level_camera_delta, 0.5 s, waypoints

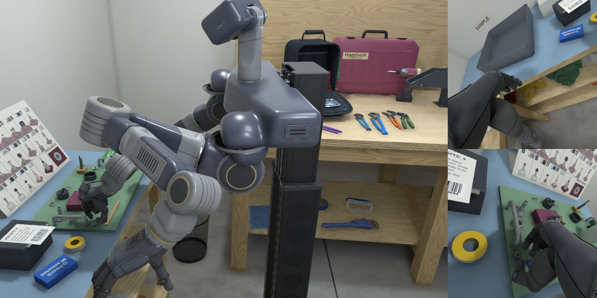R -390 670 917, -5 99 -9, -82 1 57, 10, tips 17 29 106, 18 65 108, 6 43 74, -10 40 66, -21 39 59. L -160 517 504, 0 100 0, 100 0 9, 96, tips 15 12 123, 21 -106 124, 4 -106 125, -13 -107 122, -28 -104 102. Base. Camera 699, 0 42 91, 100 -1 0

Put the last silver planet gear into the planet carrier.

R496523501500500500501t500500500i500500500m500500500r500500500l501500499
